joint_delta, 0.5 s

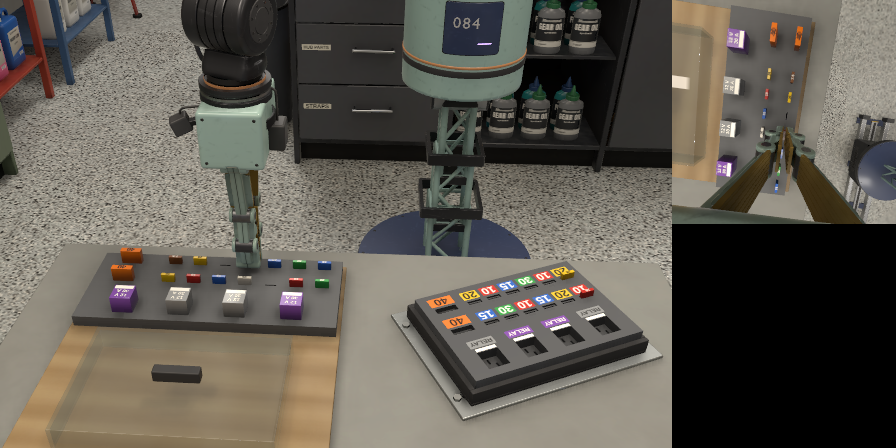R joints 24 64 78 0 39 -113, 881 -377 53, 0 0 -100, -100 0 0, 4. Torso joints 285. Base. Camera 1729 -198 659, -84 -5 -55, -6 100 0

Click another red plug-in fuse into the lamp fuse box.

R494482509500509506496
